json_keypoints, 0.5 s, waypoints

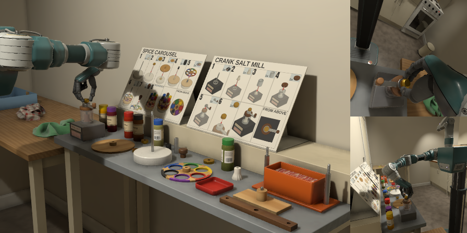R 510 118 168, 0 0 -100, -88 48 0, 18, tips 16 27 124, 24 60 126, 6 61 125, -10 43 56, -22 42 51. Camera -643 -1472 569, 71 66 -24, 68 -73 0
{"arm": {"points": [510.3, 117.7, 287.8, 527.0, 108.4, 167.9, 493.6, 126.8, 167.8], "thumb": [16.3, 27.2, 124.2], "index": [23.7, 59.7, 125.5], "middle": [6.3, 61.0, 124.6], "ring": [-9.8, 43.0, 55.9], "little": [-21.8, 41.6, 51.1]}}

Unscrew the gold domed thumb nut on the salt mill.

{"arm": {"points": [509.9, 122.8, 288.6, 526.0, 106.7, 168.8, 493.6, 135.7, 168.4], "thumb": [15.7, 23.9, 124.7], "index": [24.1, 63.0, 126.0], "middle": [6.4, 64.1, 124.8], "ring": [-9.9, 43.2, 55.7], "little": [-21.1, 40.8, 52.0]}}
